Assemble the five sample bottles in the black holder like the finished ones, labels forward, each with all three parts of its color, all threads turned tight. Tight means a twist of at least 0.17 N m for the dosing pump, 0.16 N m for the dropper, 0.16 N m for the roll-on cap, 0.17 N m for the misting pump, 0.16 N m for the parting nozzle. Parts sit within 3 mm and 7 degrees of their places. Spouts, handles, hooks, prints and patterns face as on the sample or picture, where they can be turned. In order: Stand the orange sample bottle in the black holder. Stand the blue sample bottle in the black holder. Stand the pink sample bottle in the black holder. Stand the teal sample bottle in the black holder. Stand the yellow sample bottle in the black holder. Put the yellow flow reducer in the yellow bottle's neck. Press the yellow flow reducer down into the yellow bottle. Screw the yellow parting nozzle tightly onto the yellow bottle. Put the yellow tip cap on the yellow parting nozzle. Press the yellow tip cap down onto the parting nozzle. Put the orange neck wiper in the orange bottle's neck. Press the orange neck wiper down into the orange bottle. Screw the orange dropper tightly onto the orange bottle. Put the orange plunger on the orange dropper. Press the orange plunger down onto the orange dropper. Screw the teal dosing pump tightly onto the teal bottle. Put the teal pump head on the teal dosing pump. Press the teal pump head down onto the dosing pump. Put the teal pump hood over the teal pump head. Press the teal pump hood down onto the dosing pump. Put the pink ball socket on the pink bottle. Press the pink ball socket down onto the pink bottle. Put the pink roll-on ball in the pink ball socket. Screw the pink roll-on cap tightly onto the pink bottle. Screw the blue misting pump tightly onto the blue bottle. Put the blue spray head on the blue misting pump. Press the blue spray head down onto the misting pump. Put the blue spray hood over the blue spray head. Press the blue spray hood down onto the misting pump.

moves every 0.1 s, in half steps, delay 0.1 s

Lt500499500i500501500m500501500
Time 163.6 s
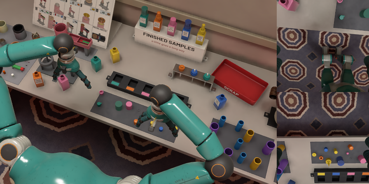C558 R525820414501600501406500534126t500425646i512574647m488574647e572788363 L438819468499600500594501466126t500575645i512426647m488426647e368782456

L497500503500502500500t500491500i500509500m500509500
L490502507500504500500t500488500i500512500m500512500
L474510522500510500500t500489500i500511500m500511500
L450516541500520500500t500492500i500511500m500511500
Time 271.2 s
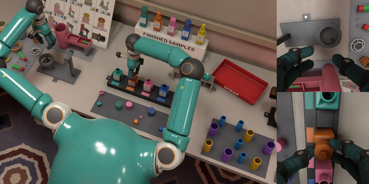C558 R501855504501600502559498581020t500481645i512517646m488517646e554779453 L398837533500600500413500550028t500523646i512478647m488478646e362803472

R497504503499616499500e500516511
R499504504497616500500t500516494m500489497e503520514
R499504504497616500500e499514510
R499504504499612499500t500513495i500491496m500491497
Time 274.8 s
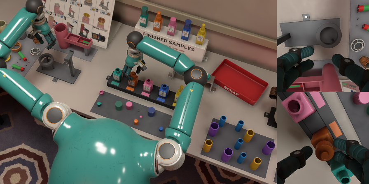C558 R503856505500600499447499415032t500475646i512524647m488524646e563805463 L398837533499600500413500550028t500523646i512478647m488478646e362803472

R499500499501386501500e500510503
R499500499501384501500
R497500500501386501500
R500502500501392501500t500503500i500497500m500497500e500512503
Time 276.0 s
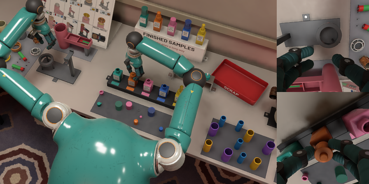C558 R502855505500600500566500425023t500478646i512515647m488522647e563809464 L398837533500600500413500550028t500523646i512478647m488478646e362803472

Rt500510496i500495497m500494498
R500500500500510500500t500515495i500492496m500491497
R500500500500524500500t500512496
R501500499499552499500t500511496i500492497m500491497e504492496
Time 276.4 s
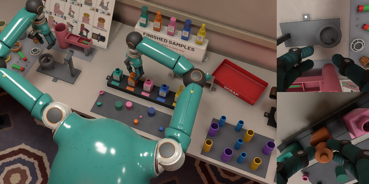C558 R502855505500600500562500422019t500481645i512514646m488521646e563809464 L398837533500600500413500550028t500523646i512478647m488478646e362803472

R504500498499584499500t500512496i500491497m500489497
R506500497499604499500t500511496m500490497e506484494
R504500496499610499500i500492497
R501500496500612497500t500512496i500491497
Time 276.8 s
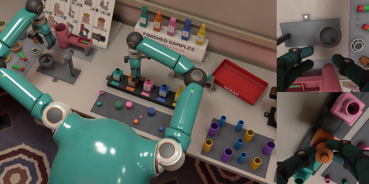C558 R503856504500600500493500400018t500482645i512513646m488521646e564806463 L398837533499600500413500550028t500523646i512478647m488478646e362803472

R500500494499612499500t500513495i500490496m500488497e503484494
R500500494499612499500t500515494i500489495m500487496
R500500494499612499500
R500500494499612499500t500514494i500490496e500482494
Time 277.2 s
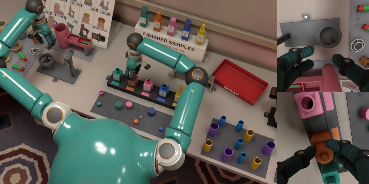C558 R503856503500600500428500430018t500482645i512513646m488520646e564803462 L398837533500600500413500550028t500523646i512478647m488478646e362803472

R498502496499612499500m500488496
R497500497499612499500t500509497i500494498m500492498
R497500497499612499500e494478494
R497500497499614499500
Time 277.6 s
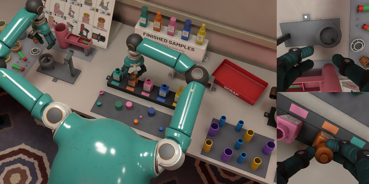C558 R502856503500600500401500516018t500481645i512513646m488520646e564799461 L398837533500600500413500550028t500523646i512478647m488478646e362803472

R494500497499614499500
R496502499499612499500e490480496
R496502502497612497500t500510496
R496500502497612497500t500511495i500493497m500491497
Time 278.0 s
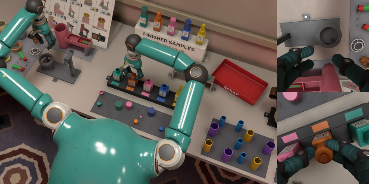C558 R501856503500600500438500578018t500481645i512513646m488520646e562795460 L398837533500600500413500550028t500523646i512478647m488478646e362803472

R496500502499612499500t500513495i500492497m500490497e489478495
R497502503499612499500t500515494i500491497m500488497
R497502503499612499500i500491497e487478493
R497502503499612499500
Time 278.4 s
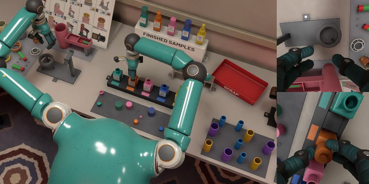C558 R501856503500600500517500599018t500482645i512512646m488520646e559790458 L398837533499600500413500550028t500523646i512478647m488478646e362803472

R499502504499612499500e487480493
R500502503499612499500
R500502503499612499500e487476490
R502502504500612500500
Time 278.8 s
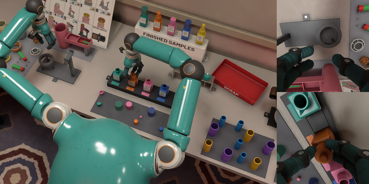C558 R501856504501600500584500554018t500482645i512512646m488520646e556786457 L398837533500600500413500550028t500523646i512478647m488478646e362803472

R503502503500612500500e486474489
R504502501497610500500t500512495i500493498m500489497
R504502501499606499500
R503502503499586499500t500506498i500497499m500495499e487482490
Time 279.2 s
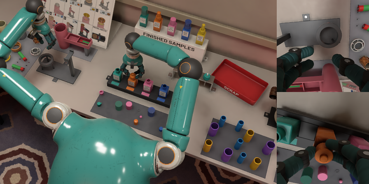C558 R501856505500600499597500475018t500482645i512512646m488520646e553781455 L398837533499600500413500550028t500523646i512478647m488478646e362803472

R503502500500556500500t500499500i500500499m500500499e481476488
R503502500500528500500t500498500i500502500m500502500
Rt500497500i500503500m500503500
Rt500497500i500504500m500504500e494494497
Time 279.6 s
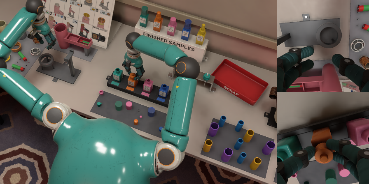C558 R502856505500600500581500442021t500480645i512514646m488522646e551778453 L398837533500600500413500550028t500523646i512478647m488478646e362803472

Rt500495500i500510500m500505500
Ri500509501m500502500
Rm500499500
hold
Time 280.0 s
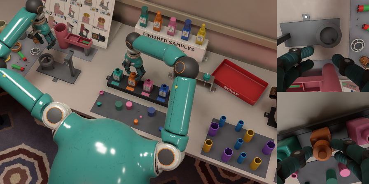C558 R502856505500600500582500442032t500475645i512522646m488526646e550777453 L398837533500600500413500550028t500523646i512478647m488478646e362803472

R500498500500490500500
R500498500500476500500
R500500500501446501500
R499500499501414501500
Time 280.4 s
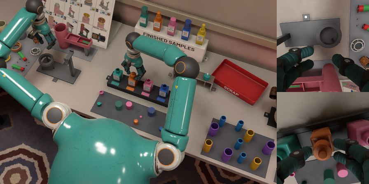C558 R502856505500600500589500453033t500474645i512524647m488524646e552778454 L398837533500600500413500550028t500523646i512478647m488478646e362803472

R500500497501394501500
R501500499501388501500
R501500499500388500500
R501500499500390500500t500501500i500498500m500499500
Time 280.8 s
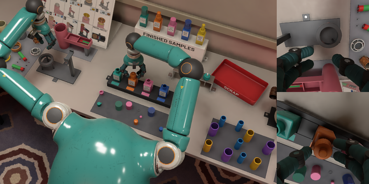C558 R502856505500600500596500530033t500474645i512524647m488524646e557785456 L398837533500600500413500550028t500523646i512478647m488478646e362803472

R501500499500414503500t500504500i500495500m500496500
R501500499500444503500
R501500499500472500500t500504500i500495500m500496500
R500500500500490500500t500504500i500495500m500496500
